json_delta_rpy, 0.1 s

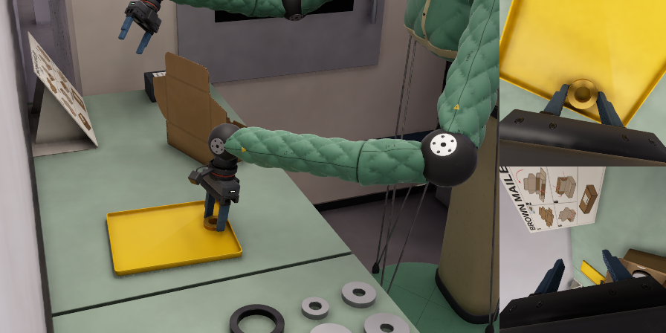R 956 -336 281, 45 57 -68, -60 -37 -71, 71. L 780 301 18, 16 6 -98, 36 -93 0, 53. Base. Camera 928 1638 875, -15 -87 -47, -99 17 1

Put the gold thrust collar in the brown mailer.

{"right": {"position": {"x": 0.3, "y": -0.1, "z": -0.3}}, "left": {"position": {"x": -1.6, "y": -1.9, "z": 13.9}, "grip": 0.40}}
